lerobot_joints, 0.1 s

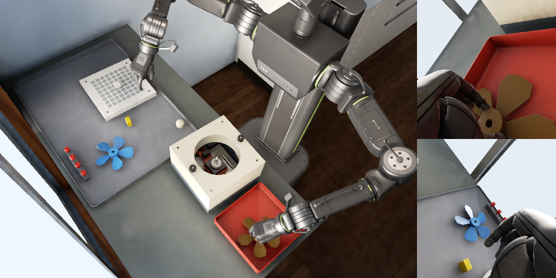R joints 117 74 -106 116 83 -63 30, 502 -289 207, 0 0 -100, 97 26 0, 32, tips 13 9 104, 12 69 105, 6 37 62, -8 34 55, -17 33 50. L joints 101 68 -122 96 101 -31 -14, 538 330 28, 0 0 -100, -83 55 0, 17, tips 13 -19 104, 13 -59 105, 5 -37 53, -8 -35 47, -18 -35 43. Torso joints 625. Base. Camera 920 417 1138, -39 -36 -85, -73 68 5
{"right_j1.pos": 117.3, "right_j2.pos": 73.7, "right_j3.pos": -106.3, "right_j4.pos": 115.9, "right_j5.pos": 83.2, "right_j6.pos": -63.0, "right_j7.pos": 30.3, "right_grip.pos": 39, "right_thumb_x.pos": 12.6, "right_thumb_y.pos": 8.8, "right_thumb_z.pos": 104.3, "right_index_x.pos": 12.2, "right_index_y.pos": 69.2, "right_index_z.pos": 105.2, "right_middle_x.pos": 5.5, "right_middle_y.pos": 37.0, "right_middle_z.pos": 61.9, "right_ring_x.pos": -8.0, "right_ring_y.pos": 33.6, "right_ring_z.pos": 55.4, "right_little_x.pos": -17.5, "right_little_y.pos": 33.0, "right_little_z.pos": 50.3, "left_j1.pos": 100.9, "left_j2.pos": 68.4, "left_j3.pos": -122.3, "left_j4.pos": 95.9, "left_j5.pos": 100.8, "left_j6.pos": -30.9, "left_j7.pos": -13.5, "left_grip.pos": 21, "left_thumb_x.pos": 12.7, "left_thumb_y.pos": -18.7, "left_thumb_z.pos": 104.2, "left_index_x.pos": 12.7, "left_index_y.pos": -59.2, "left_index_z.pos": 105.0, "left_middle_x.pos": 5.3, "left_middle_y.pos": -37.4, "left_middle_z.pos": 52.7, "left_ring_x.pos": -8.1, "left_ring_y.pos": -35.3, "left_ring_z.pos": 47.1, "left_little_x.pos": -18.3, "left_little_y.pos": -35.0, "left_little_z.pos": 42.9, "t1.pos": 625.0, "forward.pos": 0.0, "left.pos": 0.0, "turn_left.pos": 0.0}

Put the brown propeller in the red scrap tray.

{"right_j1.pos": 117.3, "right_j2.pos": 73.6, "right_j3.pos": -106.3, "right_j4.pos": 115.8, "right_j5.pos": 83.3, "right_j6.pos": -63.0, "right_j7.pos": 30.3, "right_grip.pos": 39, "right_thumb_x.pos": 12.5, "right_thumb_y.pos": 8.8, "right_thumb_z.pos": 104.3, "right_index_x.pos": 12.2, "right_index_y.pos": 69.4, "right_index_z.pos": 105.2, "right_middle_x.pos": 5.5, "right_middle_y.pos": 37.0, "right_middle_z.pos": 61.7, "right_ring_x.pos": -8.0, "right_ring_y.pos": 33.6, "right_ring_z.pos": 55.5, "right_little_x.pos": -17.3, "right_little_y.pos": 33.0, "right_little_z.pos": 50.4, "left_j1.pos": 101.6, "left_j2.pos": 67.9, "left_j3.pos": -123.9, "left_j4.pos": 95.8, "left_j5.pos": 101.4, "left_j6.pos": -30.0, "left_j7.pos": -13.7, "left_grip.pos": 2, "left_thumb_x.pos": 13.9, "left_thumb_y.pos": -32.6, "left_thumb_z.pos": 101.0, "left_index_x.pos": 14.2, "left_index_y.pos": -44.9, "left_index_z.pos": 102.1, "left_middle_x.pos": 5.3, "left_middle_y.pos": -37.4, "left_middle_z.pos": 52.6, "left_ring_x.pos": -8.2, "left_ring_y.pos": -35.4, "left_ring_z.pos": 46.9, "left_little_x.pos": -18.0, "left_little_y.pos": -35.0, "left_little_z.pos": 42.9, "t1.pos": 624.8, "forward.pos": -0.1, "left.pos": 0.1, "turn_left.pos": 0.0}
